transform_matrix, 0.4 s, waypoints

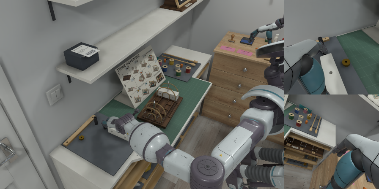R 433 -507 290, 0 0 -100, 100 0 0, 119, tips 21 -14 152, 30 130 154, 6 130 155. L 667 639 47, 9 -32 -94, -96 -29 0, 119, tips 21 33 140, 30 -149 141, 6 -150 142. Base. Camera -72 1154 1034, 57 -53 -63, -69 -72 -1
right matrix: -0.001 1.000 0.002 0.433 1.000 0.001 0.004 -0.507 0.004 0.002 -1.000 0.290; gripper: 0.119; thumb: 0.021 -0.014 0.152; index: 0.030 0.130 0.154; middle: 0.006 0.130 0.155
left matrix: 0.270 -0.958 0.092 0.667 -0.902 -0.285 -0.325 0.639 0.338 0.004 -0.941 0.047; gripper: 0.119; thumb: 0.021 0.033 0.140; index: 0.030 -0.149 0.141; middle: 0.006 -0.150 0.142
base: 0.000 0.000 0.000

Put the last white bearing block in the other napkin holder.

right matrix: -0.001 1.000 0.002 0.432 1.000 0.001 0.004 -0.508 0.004 0.002 -1.000 0.290
left matrix: 0.270 -0.958 0.093 0.668 -0.902 -0.285 -0.324 0.635 0.337 0.004 -0.941 0.040; thumb: 0.021 0.032 0.141; index: 0.030 -0.148 0.142; middle: 0.006 -0.149 0.143
